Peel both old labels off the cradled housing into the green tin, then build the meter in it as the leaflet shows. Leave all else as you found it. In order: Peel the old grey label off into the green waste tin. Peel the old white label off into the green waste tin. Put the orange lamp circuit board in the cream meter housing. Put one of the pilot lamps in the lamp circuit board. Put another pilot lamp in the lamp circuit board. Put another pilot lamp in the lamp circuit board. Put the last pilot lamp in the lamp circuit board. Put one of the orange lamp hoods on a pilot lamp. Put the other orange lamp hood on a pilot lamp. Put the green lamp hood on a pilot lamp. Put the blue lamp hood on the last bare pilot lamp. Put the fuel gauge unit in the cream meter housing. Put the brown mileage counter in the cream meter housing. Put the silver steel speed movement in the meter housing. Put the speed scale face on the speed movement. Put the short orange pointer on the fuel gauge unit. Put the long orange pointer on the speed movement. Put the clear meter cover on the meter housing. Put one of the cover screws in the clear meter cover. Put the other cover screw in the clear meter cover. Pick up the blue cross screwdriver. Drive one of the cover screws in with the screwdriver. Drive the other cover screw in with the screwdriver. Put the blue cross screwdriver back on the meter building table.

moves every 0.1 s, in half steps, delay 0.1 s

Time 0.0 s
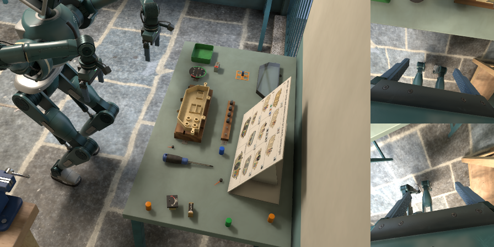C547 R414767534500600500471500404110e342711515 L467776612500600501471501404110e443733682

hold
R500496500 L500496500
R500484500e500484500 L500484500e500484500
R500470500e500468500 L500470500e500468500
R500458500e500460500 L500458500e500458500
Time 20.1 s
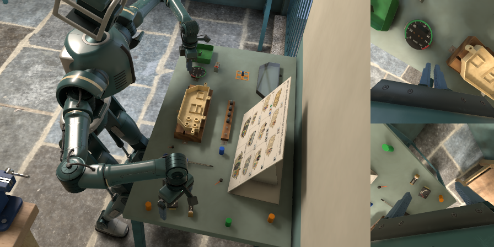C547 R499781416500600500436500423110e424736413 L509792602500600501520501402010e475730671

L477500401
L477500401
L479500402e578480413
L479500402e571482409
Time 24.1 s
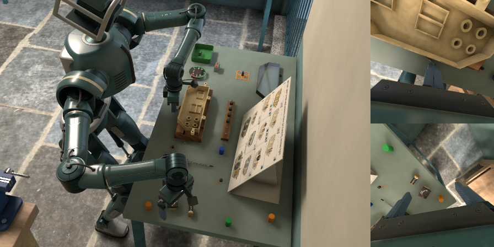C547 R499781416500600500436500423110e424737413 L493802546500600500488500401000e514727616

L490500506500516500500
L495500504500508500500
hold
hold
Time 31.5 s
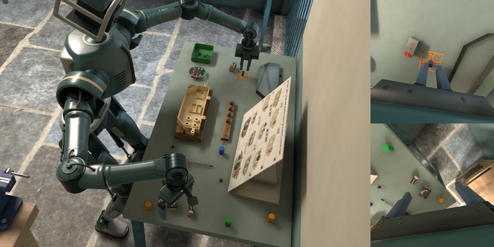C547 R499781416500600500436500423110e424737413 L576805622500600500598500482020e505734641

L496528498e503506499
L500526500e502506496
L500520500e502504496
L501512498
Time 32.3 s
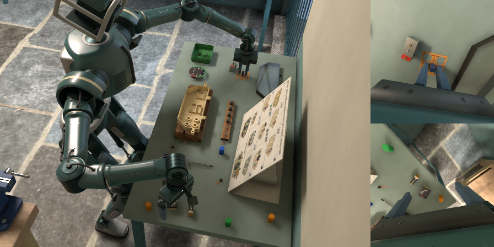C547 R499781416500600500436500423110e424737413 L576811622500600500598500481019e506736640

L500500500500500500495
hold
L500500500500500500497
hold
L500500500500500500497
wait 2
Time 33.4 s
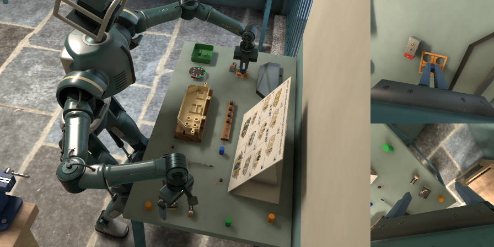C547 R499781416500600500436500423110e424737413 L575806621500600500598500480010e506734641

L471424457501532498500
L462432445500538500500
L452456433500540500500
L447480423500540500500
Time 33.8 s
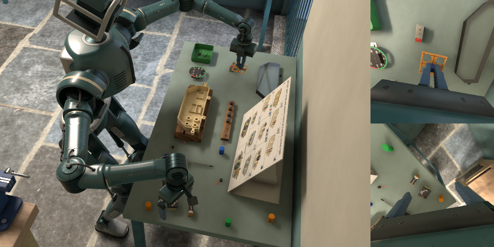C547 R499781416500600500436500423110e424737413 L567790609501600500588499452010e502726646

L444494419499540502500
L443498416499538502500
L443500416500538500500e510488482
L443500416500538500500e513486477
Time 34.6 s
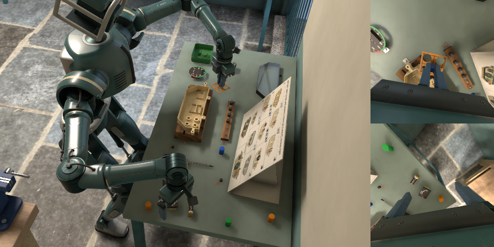C547 R499781416500600500436500423110e424736413 L542789572500600500546500411010e507722637

L442500418499538502500
L443500416499538502500
L444500419500536500500
L442500418500536500500e518492434
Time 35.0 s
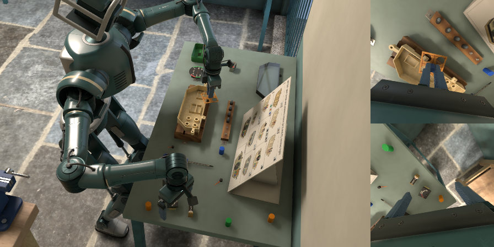C547 R499781416500600500436500423110e424736413 L529790553500600500518500402010e511721625

L443500416498538499500e515492431
L446500420497536501500e512498432
L452506430499534502500
L460512444500528500500
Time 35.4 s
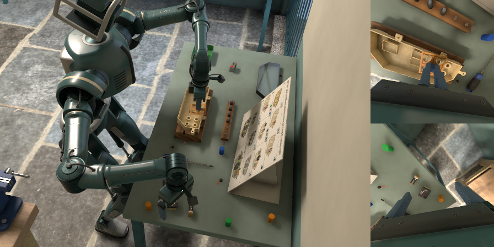C547 R499781416500600500436500423110e424737413 L517790536500600500490500400010e514721610

L475514463500520500500
L488514480500512500500
L495510493
hold
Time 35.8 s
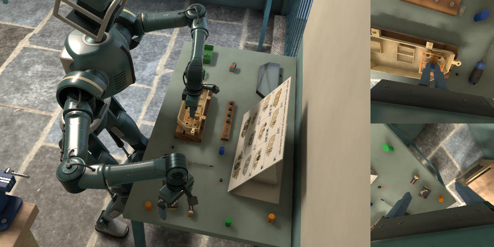C547 R499781416500600500436500423110e424737413 L514793530500600500480500402010e515722604

L500500500
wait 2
L500502500
L502506501
L502510501
L502512501
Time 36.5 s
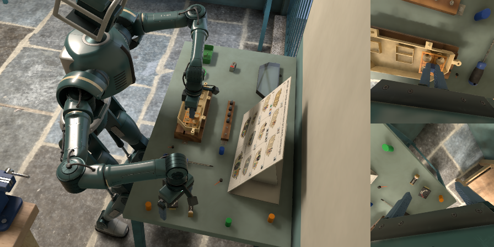C547 R499781416500600500436500423110e424737413 L514794531500600500480500402010e515723604

L500512500
L500510500
L500510500
L500512500
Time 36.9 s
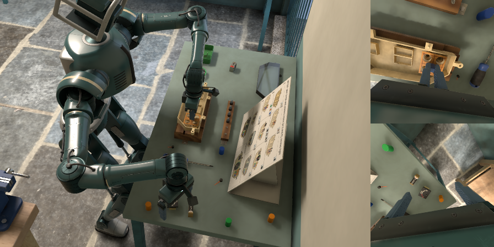C547 R499781416500600500436500423110e424737413 L514796531500600500480500402010e515724603

L500512500
L500512500
L500512500
L500510500
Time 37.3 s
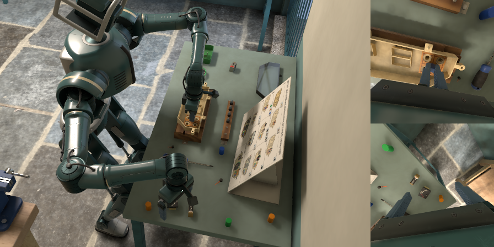C547 R499781416500600500436500423110e424737413 L514799531500600500480500402010e515726603

L500510500
L500510500
L500508500
hold
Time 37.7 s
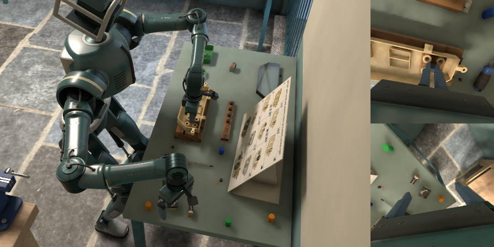C547 R499781416500600500436500423110e424737413 L514801531500600500480500402010e515727603

hold
L500502500498500499508
hold
hold
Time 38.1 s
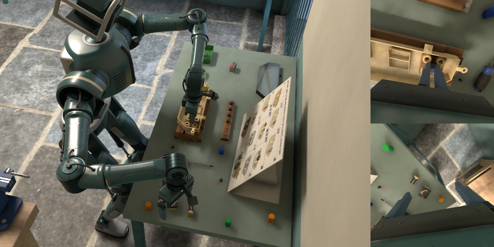C547 R499781416500600500436500423110e424737413 L514801531500600500480500402016e515727603

hold
L500498500
L500490500
L500476500
L500460500
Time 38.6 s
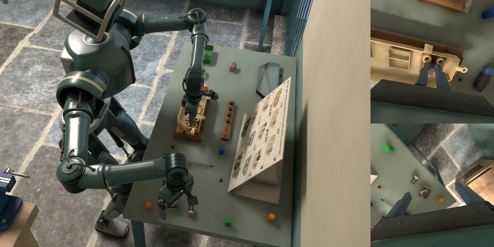C547 R499781416500600500436500423110e424737413 L514800531500600500480500402018e515726604

L513456509500500500510
L536466529
L559482546
L572494556e495498547
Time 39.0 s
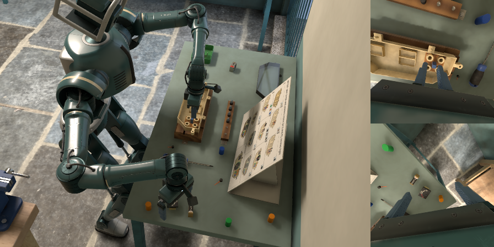C547 R499781416500600501436500423110e424737413 L519792535500600500480500402028e514723610

L576500558e494500545
L576502558
L575504559
L576504560
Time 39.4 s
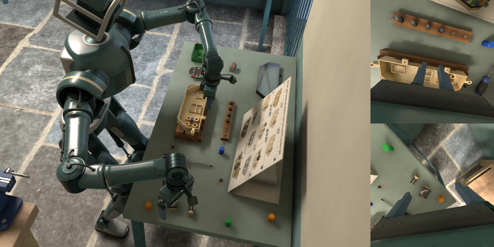C547 R499781416500600500436500423110e424737413 L536792548500600499480499402028e513724619

L575506559
L574512557
L566522550
L553532541
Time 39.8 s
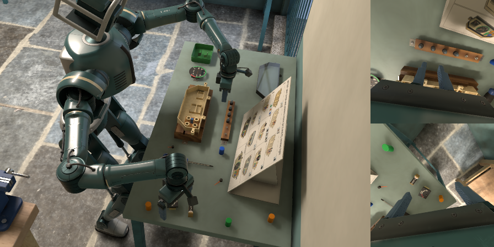C547 R499781416500600500436500423110e424737413 L552794561500600499480499402028e513728624

L536534529
L523526517
L511516508
hold
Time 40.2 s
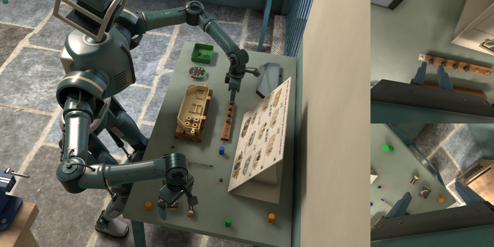C547 R499781416500600500436500423110e424737413 L559800567500600500480500402028e513731624

hold
hold
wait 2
L498510499500498500495
L496520498
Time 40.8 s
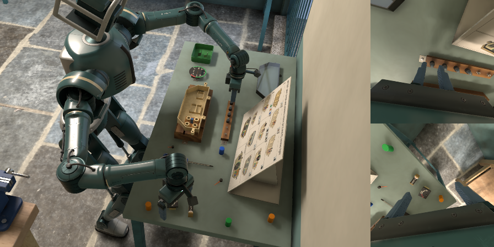C547 R499781416500600500436500423110e424737413 L560801567500600500480500402028e513731624

L496526500
L497526501
L498524499
L501520498
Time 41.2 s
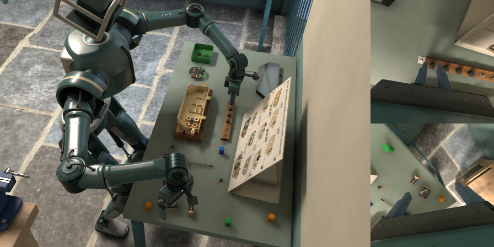C547 R499781416500600500436500423110e424737413 L559806567500600500481500402023e513734623

L500512500
hold
hold
L500498500500500500477
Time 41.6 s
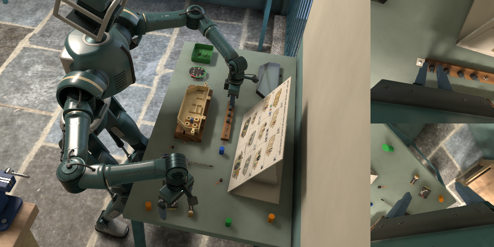C547 R499781416500600500436500423110e424737413 L559809566500600500481500402023e513735623

hold
hold
hold
hold
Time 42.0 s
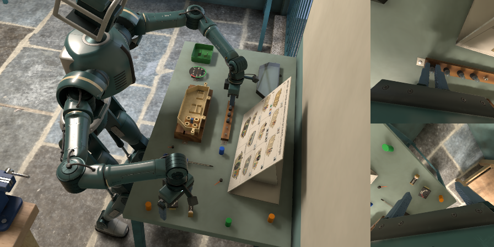C547 R499781416500600500436500423110e424737413 L559808566500600500481500402012e513735623

hold
L500490500
L498474499e498482504
L487446491e498468504
L473428478e495458504
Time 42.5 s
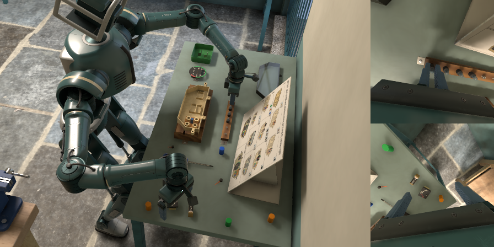C547 R499781416500600500436500423110e424737413 L558804566500600500481500402012e513731624

L456428464
L442442452
L429466443
L421488436
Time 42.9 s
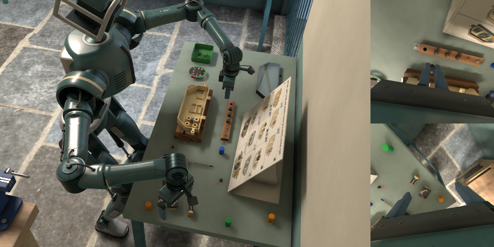C547 R499781416500600500436500423110e424737413 L548790557500600500481500402012e512724622

L419500435
L420502433
L422500434
L426502439499502502500
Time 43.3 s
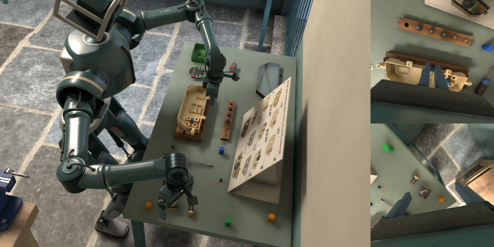C547 R499781416500600500436500423110e424737413 L530790543500600500481500402012e514722614

L444516456e504496459
L464530474e504506472
L484534487
L496532498500500500500
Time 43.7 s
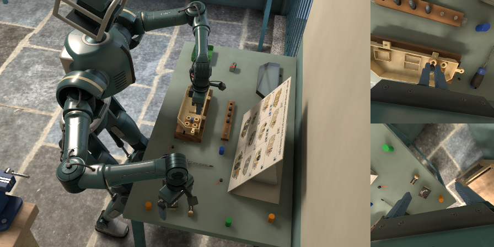C547 R499781416500600500436500423110e424737413 L519794534500600500480500402012e515724607

L502518501
hold
hold
hold
hold
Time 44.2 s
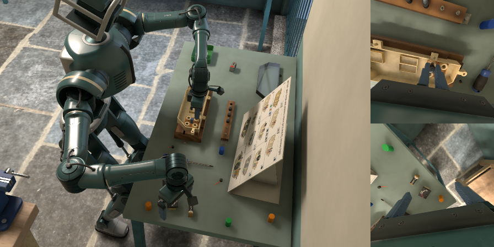C547 R499781416500600500436500423110e424737413 L519797534500600500480500402013e515725607

L501504498
L501508498
L500510500
L500510500
L500510500
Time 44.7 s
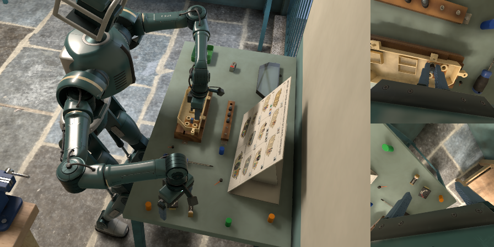C547 R499781416500600500436500423110e424737413 L519799534500600500480500402013e515726606

L500510500
hold
hold
hold
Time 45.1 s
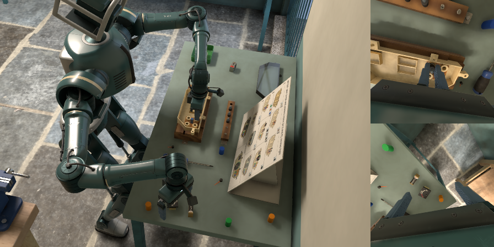C547 R499781416500600500436500423110e424737413 L519800534500600500480500402013e515726606

hold
L500506500
L500510500
L500514500
L500518500
L500522500
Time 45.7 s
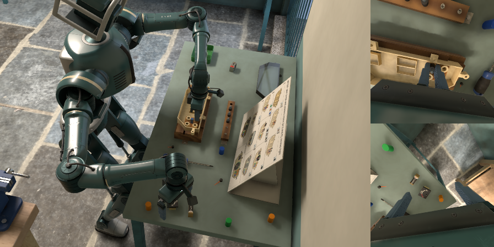C547 R499781417500600500436500423110e424736413 L519800534500600500480500402013e515727606

L500524500
hold
hold
L500524500
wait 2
L500514500
L500506500
L500504500
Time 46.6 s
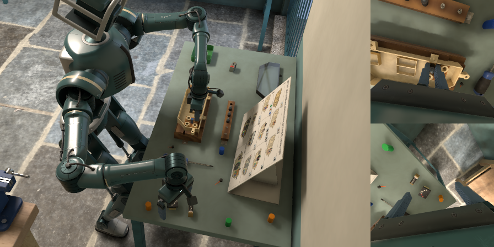C547 R499781416500600500436500423110e424737413 L519800534500600500480500402013e515727606

L500504500500500500510
L500504500500500500509
hold
hold
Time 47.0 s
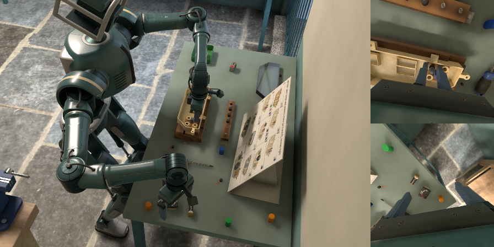C547 R499781416500600500436500423110e424737413 L519801534500600500480500402023e515727606

hold
L500492500
L500482500
L500468500
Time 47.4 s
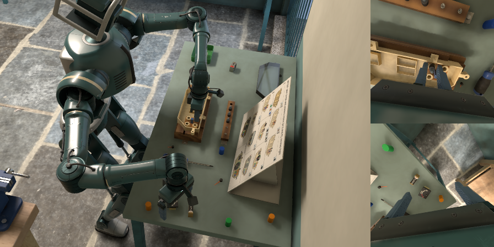C547 R499781416500600500436500423110e424736413 L519799534500600500480500402022e515726607

L505458503500500500506
L530462516
L555476533
L572488544
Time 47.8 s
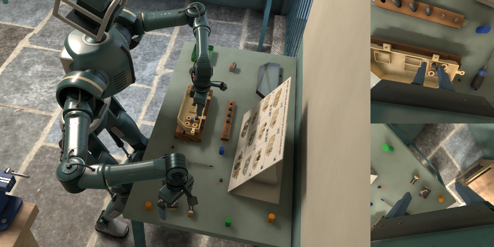C547 R499781416500600501436500423110e424737413 L525791537500600500480500402028e514723611

L577498547
L579504548
L580506549e499504515
L577516547
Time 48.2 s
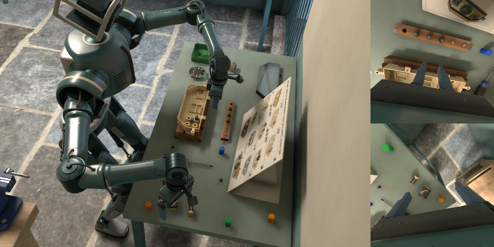C547 R499781416500600500436500423110e424737413 L540791547500600500480500402028e514725615

L573524542
L559534537
L545536527
L527530517
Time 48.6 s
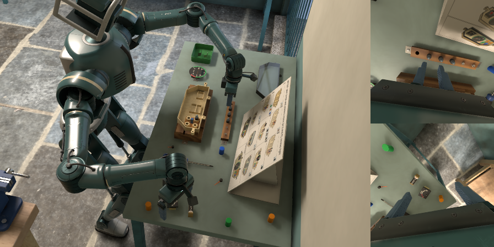C547 R499781416500600500436500423110e424737413 L556798556499600500480500402028e514729617

L514518508
L505510503
hold
L500500500
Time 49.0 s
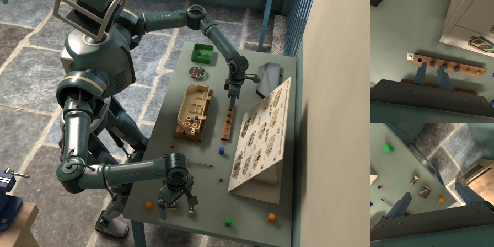C547 R499781416500600500436500423110e424737413 L558801557500600500480500402028e514731617

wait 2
L498508499500500500495
L495518497
L494526499
L497528501
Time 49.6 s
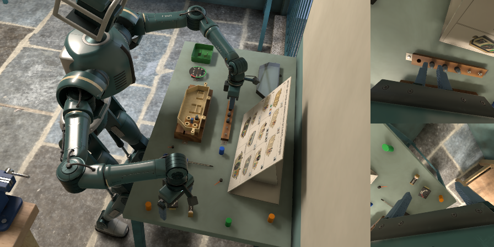C547 R499781416500600500436500423110e424737413 L557804557500600500480500402023e514732617

L500524500
L501518498
L500512500
hold
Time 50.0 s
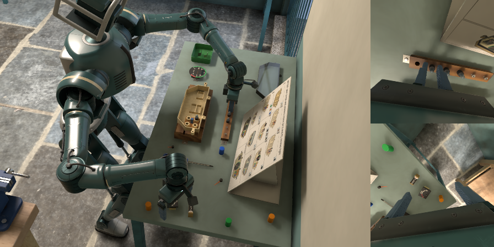C547 R499781416500600500436500423110e424737413 L557808557500600500480500402023e515734616

L500500500
L500498500500500500477
hold
hold
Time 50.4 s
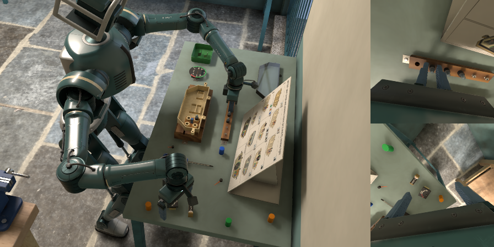C547 R499781416500600500436500423110e424737413 L557808557500600500480500402014e515735616

hold
hold
hold
L500488500
L496474498
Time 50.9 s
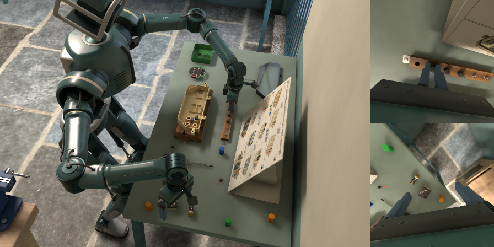C547 R499781416500600500436500423110e424737413 L557808557500600500480500402012e515735616

L488448489
L475428479
L457424467
L443438455
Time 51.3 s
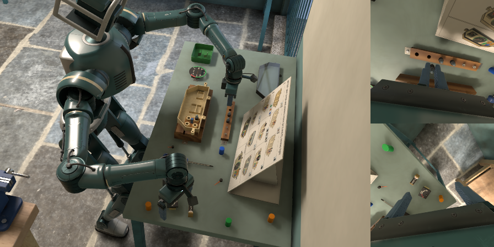C547 R499781416500600500436500423110e424737413 L551794553500600500480500402012e514727617

L431464444e500466475
L423486437e501476469
L418498437
L418500437500500500500
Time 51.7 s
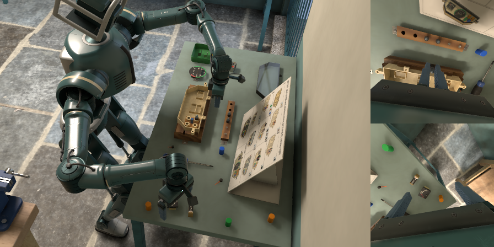C547 R499781416500600500436500423110e424737413 L535789540500600500480500402012e514722611

L419500435
L426502439
L444516456
L464530474
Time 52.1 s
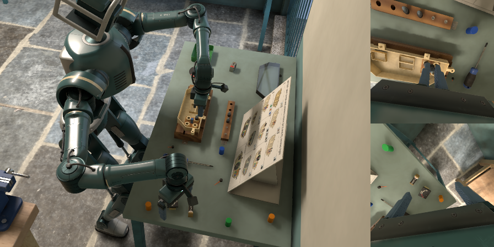C547 R499781416500600500436500423110e424737413 L519790527501600500480501402012e515721600

L483532489
L496526495
L500520500
L502514501
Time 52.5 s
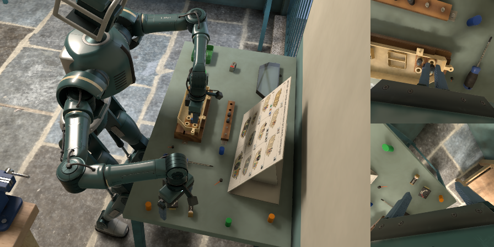C547 R499781416500600500436500423110e424737413 L517795525500600500480500402013e515724598

L502508501
hold
hold
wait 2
L502504501
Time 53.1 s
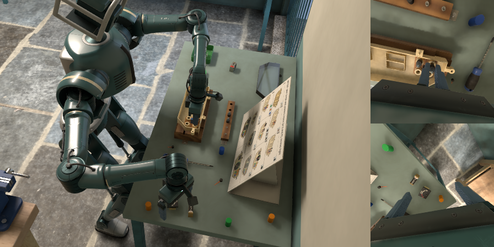C547 R499781416500600500436500423110e424737413 L517797525500600500480500402013e515725598

L502510501
L500512500
L500512500
L500510500
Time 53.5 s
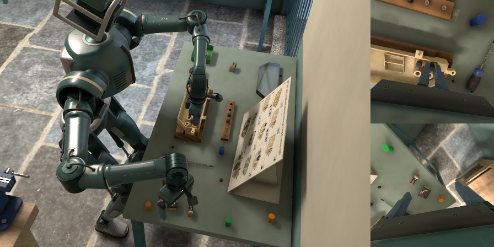C547 R499781416500600500436500423110e424737413 L518799525500600500480500402013e515726598

L500510500
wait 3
L500508500
L500510500
L500514500
L500518500
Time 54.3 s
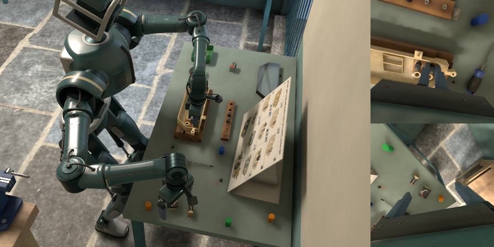C547 R499781417500600500436500423110e424737413 L518800525501600500480500402013e515727598

L500522500
L500526500
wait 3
L502516501
L502508501
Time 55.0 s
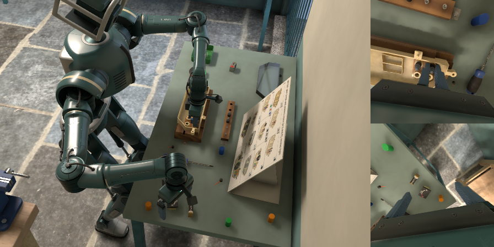C547 R499781417500600500436500423110e424737413 L518800525501600500480500402013e515727598

L500506500
L500506500500500500510
L500506500500500500509
hold
